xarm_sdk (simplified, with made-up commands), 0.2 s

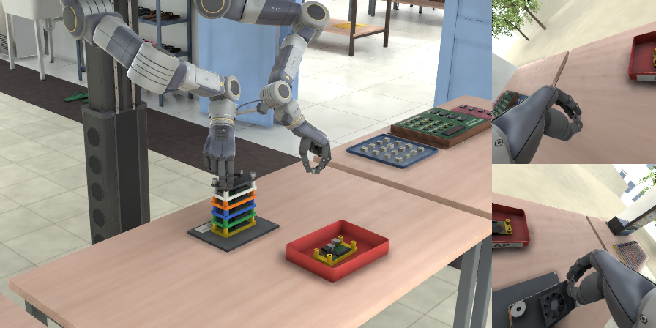R 406 -50 961, 0 0 -100, 66 -75 0, 9, tips 13 34 124, 24 57 125, 6 59 126, -10 43 56, -22 41 51. L 437 267 918, 0 0 -100, -73 -68 0, 8, tips 15 -33 124, 24 -56 125, 5 -57 124, -10 -43 56, -22 -42 51. Base. Camera 1613 -1261 1686, -64 68 -37, 72 69 1
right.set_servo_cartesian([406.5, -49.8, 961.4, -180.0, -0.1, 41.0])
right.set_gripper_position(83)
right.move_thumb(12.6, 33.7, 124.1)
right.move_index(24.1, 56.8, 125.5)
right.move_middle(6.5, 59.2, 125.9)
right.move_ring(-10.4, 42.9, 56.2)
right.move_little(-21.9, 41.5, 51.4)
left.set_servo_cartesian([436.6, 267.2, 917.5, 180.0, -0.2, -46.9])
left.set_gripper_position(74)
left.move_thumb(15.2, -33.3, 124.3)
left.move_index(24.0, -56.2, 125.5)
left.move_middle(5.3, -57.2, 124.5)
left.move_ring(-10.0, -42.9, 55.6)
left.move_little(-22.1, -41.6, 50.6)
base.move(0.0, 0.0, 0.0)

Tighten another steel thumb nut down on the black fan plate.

right.set_servo_cartesian([406.3, -50.9, 961.0, -180.0, 0.0, 41.5])
right.set_gripper_position(119)
right.move_thumb(12.5, 31.2, 124.1)
right.move_index(24.1, 59.4, 125.5)
right.move_middle(6.5, 61.8, 125.9)
right.move_ring(-10.7, 42.4, 55.6)
right.move_little(-21.2, 40.6, 52.2)
left.set_servo_cartesian([436.4, 267.1, 917.9, 180.0, -0.2, -46.9])
left.set_gripper_position(0)
left.move_thumb(16.1, -44.8, 121.0)
left.move_index(22.8, -51.2, 123.7)
left.move_middle(5.3, -51.2, 121.5)
left.move_ring(-10.3, -42.6, 55.9)
left.move_little(-21.8, -41.6, 50.6)
base.move(0.1, 0.0, 0.0)
